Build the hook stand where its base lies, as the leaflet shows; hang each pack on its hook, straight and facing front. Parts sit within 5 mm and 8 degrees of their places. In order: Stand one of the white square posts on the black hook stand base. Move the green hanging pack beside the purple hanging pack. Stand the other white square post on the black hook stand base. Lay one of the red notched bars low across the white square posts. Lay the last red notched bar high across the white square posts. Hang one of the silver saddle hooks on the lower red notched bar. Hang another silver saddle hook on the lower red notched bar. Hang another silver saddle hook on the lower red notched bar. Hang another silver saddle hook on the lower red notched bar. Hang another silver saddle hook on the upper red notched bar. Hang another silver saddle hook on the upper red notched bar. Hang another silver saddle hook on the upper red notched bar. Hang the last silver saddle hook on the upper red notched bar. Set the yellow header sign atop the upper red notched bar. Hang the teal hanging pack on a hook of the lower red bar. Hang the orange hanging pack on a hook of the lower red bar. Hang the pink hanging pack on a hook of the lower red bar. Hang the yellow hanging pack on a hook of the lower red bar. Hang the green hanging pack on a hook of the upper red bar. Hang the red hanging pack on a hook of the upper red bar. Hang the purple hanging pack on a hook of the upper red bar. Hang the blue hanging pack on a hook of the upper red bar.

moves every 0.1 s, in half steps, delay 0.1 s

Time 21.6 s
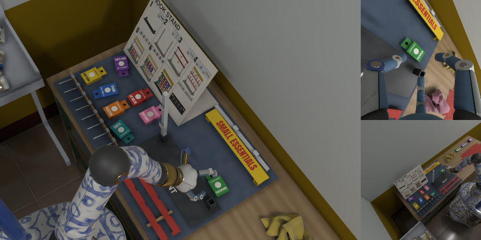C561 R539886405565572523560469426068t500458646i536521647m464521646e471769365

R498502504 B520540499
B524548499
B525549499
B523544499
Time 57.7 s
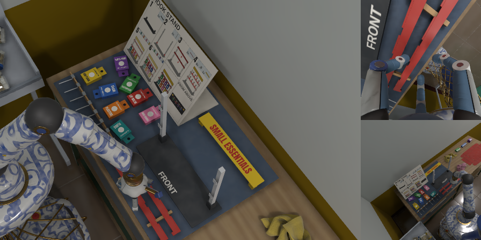C561 R481899394500600499416499446056t500464647i531518647m469518647e427777401

hold
hold
hold
R499516498502500499500
R498532497
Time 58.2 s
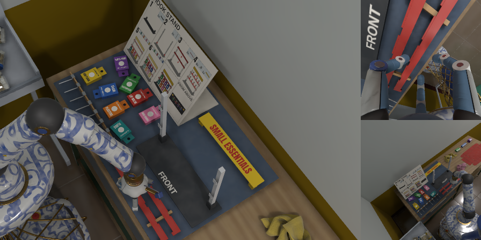C561 R481900394500600499416499446056t500464647i531518647m469518647e427777401

R499536496502500499500
R499534498
R498530501
R498526501
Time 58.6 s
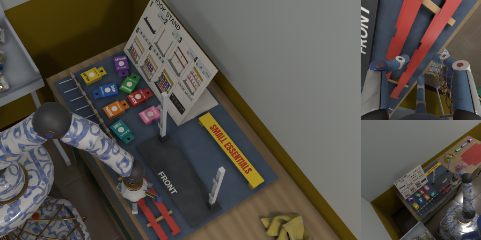C561 R481907393500600500416500446056t500464647i531518647m469518647e431780400

R500514500
hold
hold
Rt500505500i495497500m504498500
hold
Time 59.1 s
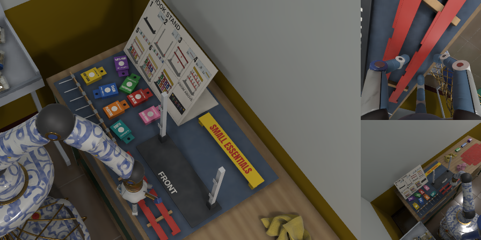C561 R481910394500600500416500446056t500464647i531518647m469518647e433782400

Rt500505500i495497500m504498500
Rt500499500i495497500m504498500
Rt500499500i495497500m504498500
Ri495497500m504498500
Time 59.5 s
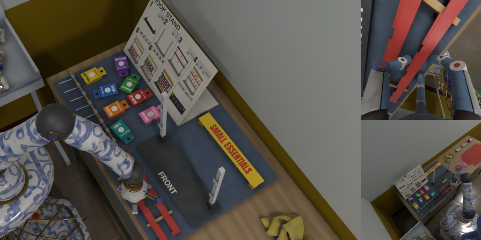C561 R481910394500600500416500446046t500469647i526515647m473515647e433782400

Ri495497500m504498500
Ri495497500m504498500
Ri495497500m504498500
Ri495497500m504497500
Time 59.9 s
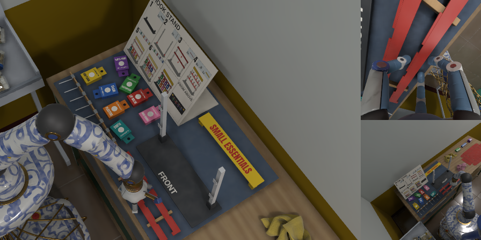C561 R481910394500600500416500446039t500467647i520511647m478513647e433782400

Ri495497500m504497500
Ri495497500m504497500
Ri495497500m504498500
Ri495497500m504498500
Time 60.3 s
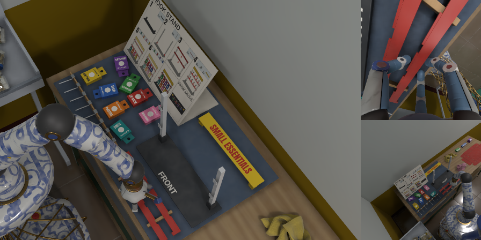C561 R481910394500600500416500446031t500468647i515508647m482510647e433782400

Ri497498499m505498500
R500500500i499500499m505498500
Rm505497500
Rm505497500
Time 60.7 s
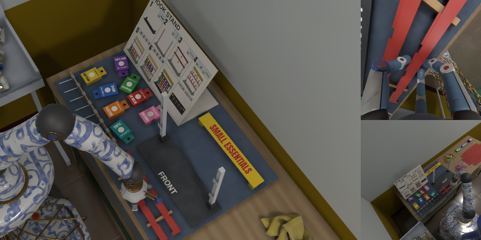C561 R481910394500600500416500446025t500467647i511506647m487508647e433782400

Ri501500500m505497500
Rm505497500
Rm505496499
Rt500502499i498499499m502498498
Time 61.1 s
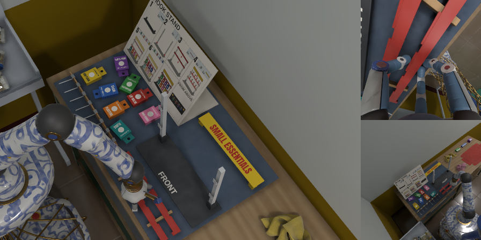C561 R481910394500600500416500446022t500467647i512507647m492506647e433782400

Rt500506499i494496497m506496496
Rt500509498i490494495m509494494
hold
Rt500509497
